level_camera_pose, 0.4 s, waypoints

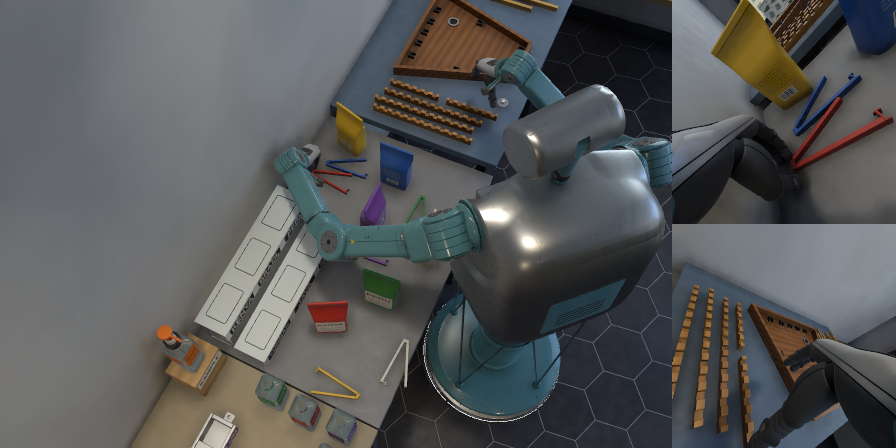R 331 1478 1170, 0 100 0, -33 0 94, 96, tips 15 -12 123, 21 106 124, 4 106 125. L -177 1625 1006, -8 100 3, -33 0 -94, 24, tips 15 -27 124, 21 -66 125, 4 -66 125. Base. Camera 1641, -6 89 45, 100 6 0
R583870542500600500467500594096t500500500i500500500m500500500 L456906502492600503467500406024t500500500i500500500m500500500 B500500500

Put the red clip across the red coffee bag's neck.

R583868542 L456907502492600503467500406020t500497500i500502500m500504500
